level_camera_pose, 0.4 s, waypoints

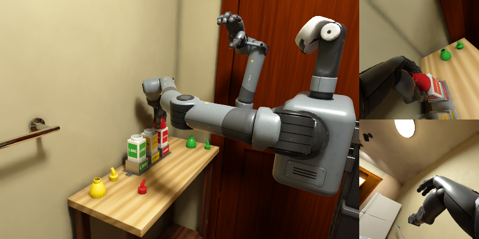R 176 -51 928, -47 32 -82, -27 -94 -21, 68, tips 17 4 124, 27 89 125, 6 89 125, -16 89 121. L -77 362 1143, 0 100 0, -17 0 -99, 49, tips 16 -15 123, 27 -80 125, 6 -80 125, -15 -74 121. Base. Camera 521, 1 28 96, 100 -4 0
R544487482453532418473406479068t500500500i500500500m500500500r500500500 L481590536500600500483500401049t500500500i500500500m500500500r500500500 B500500500

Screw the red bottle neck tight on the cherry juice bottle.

R544487482453532418473406479069i500499500 L481590536500600500490500400054t500503500i500497500m500497500r500497500
